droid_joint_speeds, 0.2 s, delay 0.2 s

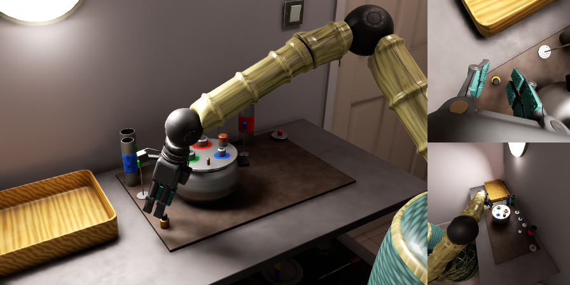R joints 135 10 57 102 118 49 45, 702 171 83, 29 19 -94, 53 -85 -1, 46. Torso joints 404. Base. Camera -67 653 702, 67 -59 -45, -66 -75 -2

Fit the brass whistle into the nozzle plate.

[-0.04, -0.03, -0.05, 0.03, -0.07, -0.07, 0.06, 0.59, 0.000, 0.000, 0.000, 0.00]
